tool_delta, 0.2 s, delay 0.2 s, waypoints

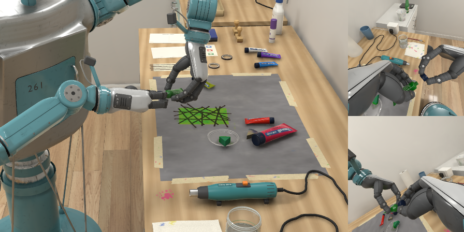R -35 662 1244, 56 32 76, 81 -6 -58, 13, tips 15 30 124, 21 59 125, 5 57 125. L 3 676 1288, -63 78 0, -59 -48 65, 20, tips 15 -28 124, 24 -62 126, 7 -65 125. Camera 904, 0 50 87, 100 0 0

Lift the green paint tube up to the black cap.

R500500500500500500487t501511497i500492498m499497498 L510501503501510492486t500494498i499503499m500502499
